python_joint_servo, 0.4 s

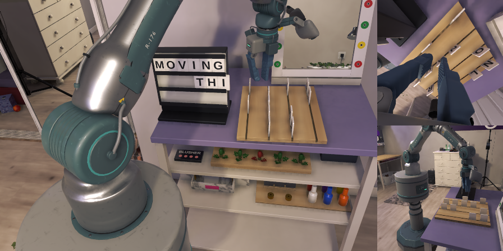R joints 3 45 80 5 53 117, 686 -23 138, 4 6 -100, 84 -55 0, 18. Torso joints 162. Camera -179 -437 638, 60 54 -58, 61 -79 -11
arm.servo_j([0.059, 0.778, 1.400, 0.082, 0.928, 2.042])
arm.gripper.move(0.018)
torso.move(0.162)

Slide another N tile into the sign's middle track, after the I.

arm.servo_j([0.064, 0.834, 1.333, 0.066, 0.923, 2.348])
